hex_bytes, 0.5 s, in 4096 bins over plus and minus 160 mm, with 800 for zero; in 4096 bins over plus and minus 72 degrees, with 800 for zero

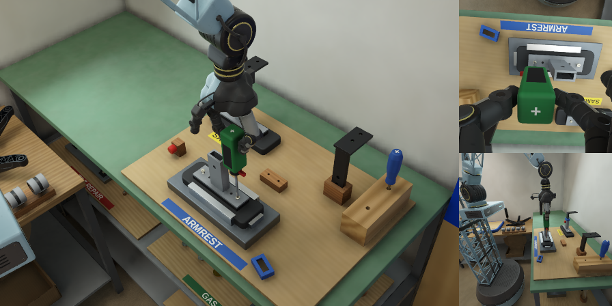R -39 769 834, -1 100 0, -70 -1 72, 35, tips 0 -30 175, 30 94 176, 0 28 177, -30 94 176. Camera 1872, -4 70 72, 100 6 0

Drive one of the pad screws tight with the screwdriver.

8017FF811800800800DE4800800800800800800800800800800800800
